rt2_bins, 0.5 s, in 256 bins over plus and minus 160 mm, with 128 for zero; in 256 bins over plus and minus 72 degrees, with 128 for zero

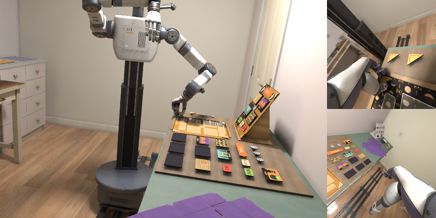R 479 93 478, 0 0 -100, 100 0 0, 96, tips 15 -12 123, 21 106 124, 4 106 125, -13 107 122, -28 104 102. L 257 306 28, -1 0 -100, 85 53 -1, 22, tips 15 -28 124, 24 -65 125, 6 -65 125, -10 -40 66, -22 -39 59. Base. Camera 1941 -5 517, -96 12 -26, 9 99 10

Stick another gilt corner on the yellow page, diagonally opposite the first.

0 128 128 128 128 128 128 0 128 128 128 128 128 128 128 128 128 128 128 128 128 128 128 125 125 134 127 130 128 195 128 128 128 128 128 128 128 128 128 128 128 128 128 128 128 128 128 128
